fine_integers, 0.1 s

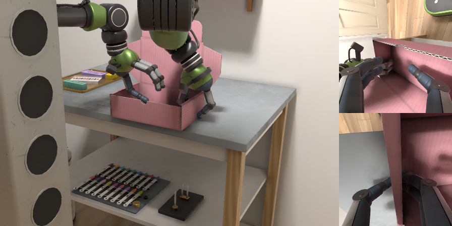R 482 -108 780, 17 6 -98, -3 100 5, 4, tips 0 -11 142, 12 10 143, -12 10 143. L 419 6 844, 11 -72 -69, 9 70 -71, 54, tips 0 36 145, 12 -35 147, -12 -34 147. Base. Camera -512 -556 1170, 83 45 -34, 48 -88 2
48171,-10764,78020,-370,29642,853,397,0,-1098,14156,1151,1024,14275,-1151,994,14297,41882,626,84402,662,27676,-11696,5368,0,3592,14541,1152,-3533,14652,-1151,-3438,14672,0,0,0

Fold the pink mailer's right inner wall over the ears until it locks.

48186,-11109,78059,-377,29632,812,0,0,641,13341,1152,-228,13895,-1151,-502,13785,41901,649,84383,660,27678,-11699,5377,0,3592,14543,1151,-3573,14700,-1152,-3456,14677,5,-16,-1
